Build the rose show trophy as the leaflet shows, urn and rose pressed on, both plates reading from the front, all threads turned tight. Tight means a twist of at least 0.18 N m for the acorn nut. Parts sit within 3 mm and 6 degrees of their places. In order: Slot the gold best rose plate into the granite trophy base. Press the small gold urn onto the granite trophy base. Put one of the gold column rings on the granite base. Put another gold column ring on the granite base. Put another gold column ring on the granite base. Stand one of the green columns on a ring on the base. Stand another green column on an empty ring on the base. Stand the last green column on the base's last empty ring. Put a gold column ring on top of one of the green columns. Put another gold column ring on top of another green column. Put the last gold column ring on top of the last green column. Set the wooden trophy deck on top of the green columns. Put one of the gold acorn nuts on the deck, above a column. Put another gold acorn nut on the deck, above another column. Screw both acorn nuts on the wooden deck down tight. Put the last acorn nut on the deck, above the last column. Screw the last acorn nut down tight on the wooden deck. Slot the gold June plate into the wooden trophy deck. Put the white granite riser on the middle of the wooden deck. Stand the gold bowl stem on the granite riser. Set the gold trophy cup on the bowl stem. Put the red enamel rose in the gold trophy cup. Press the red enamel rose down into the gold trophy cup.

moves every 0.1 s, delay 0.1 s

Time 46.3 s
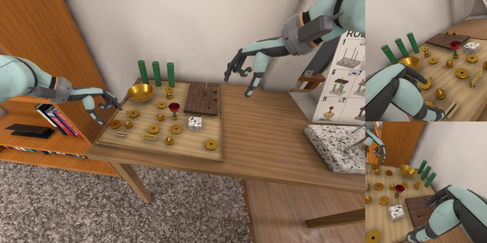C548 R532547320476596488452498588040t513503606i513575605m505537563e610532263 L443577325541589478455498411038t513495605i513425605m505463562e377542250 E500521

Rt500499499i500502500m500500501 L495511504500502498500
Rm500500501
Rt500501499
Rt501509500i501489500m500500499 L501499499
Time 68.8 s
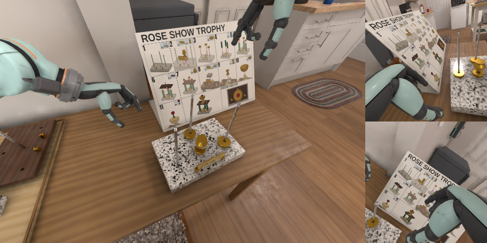C548 R532525320477597490460500592053t513499605i516581606m504546591e604521266 L466563310544587477452501412032t512492604i512430606m506463562e379535252 E500521

Rt500496499m501523502
Rm501511500
Rm500506500
hold
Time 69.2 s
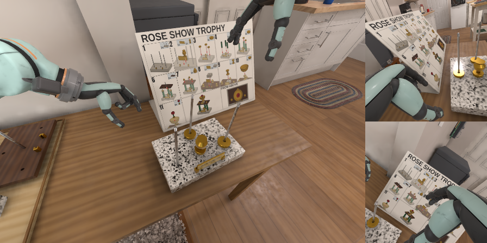C548 R532525320477597490460500592081t513490603i520589604m505586605e604521266 L466563310544587477452501412032t512492604i512430606m506463562e379535252 E500521

B501503506
B502509517
B503515530
B503520541
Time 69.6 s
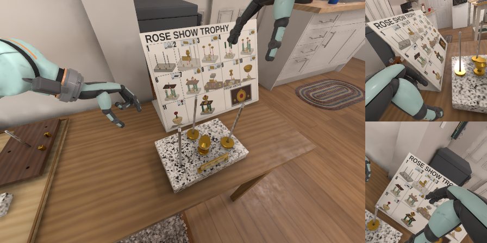C548 R532526320476597490460500592081t513490603i520589604m505589605e602521266 L466563310544587477452501412032t512492604i512430606m506463562e378535252 E500521

B504526551
B505531560
B505533566
B505536571
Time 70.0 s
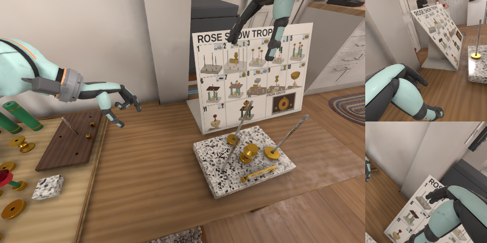C548 R532525320476597490460500592081t513490603i520589604m505589605e603521266 L466563310544587477452501412032t512492604i512430606m506463562e378535251 E500521

B506538574
B506538575
B505537573
B505535569
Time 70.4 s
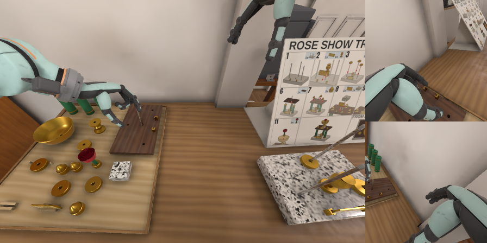C548 R532525319477597490460500592081t513490603i520589604m505589605e604521265 L466563310544587477452501412032t512492604i512430606m506463562e379535251 E500521

B505532563
B504528556
B503523547
B503518536
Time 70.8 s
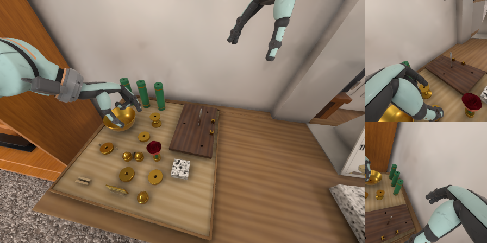C548 R532525319477597490460500592081t513490603i520589604m505589605e604521265 L466563310545586477452501412032t512492604i512430606m506463562e380535251 E500521

B502512523
B501505511
hold
hold
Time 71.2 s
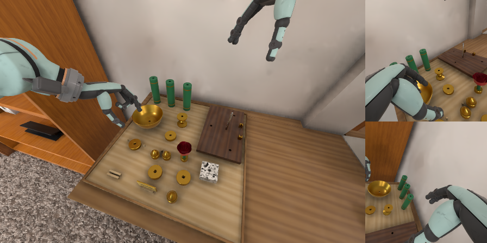C548 R532525319477597490460500592081t513490603i520589604m505589605e605521265 L467563310545586477452501412032t512492604i512430606m506463562e380535252 E500521

hold
hold
hold
hold
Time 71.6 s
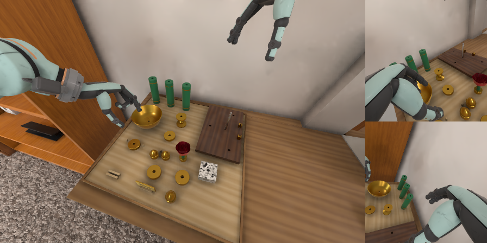C548 R532525320477597490460500592081t513490603i520589604m505589605e604521266 L466563310544587477452501412032t512492604i512430606m506463562e379535252 E500521

hold
hold
hold
hold
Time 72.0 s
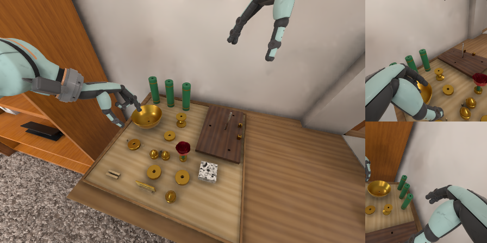C548 R532525320477597490460500592081t513490603i520589604m505589605e604521266 L466563310544587477452501412032t512492604i512430606m506463562e379535252 E500521

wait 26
Rt500502501i500499501 L502500499t501501500i501498500
Rt500511501i500489501m500494500 L509505501500499500500t501503500i501497500
Rt500517501i500484501m500488500 L517511503500498500500t500503500
Rm500488500 L527518505500497500500
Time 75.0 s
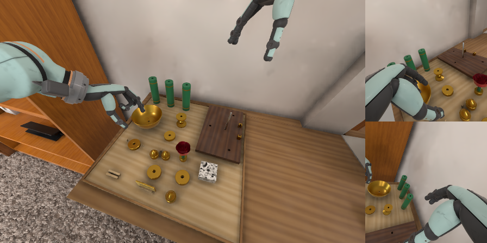C548 R532525320477597490460500592076t513496604i520582605m505586605e604521266 L469565311545587477453501412035t513493604i513428606m506463562e380536253 E500521

Rt500509500i500495500m500488500 L533523507500496501500
Ri500495500m500495500 L536525508500495500500
Rm500495500 L535525507500496500500
Rt500503500i500499500m500499500 L525523504500497500500
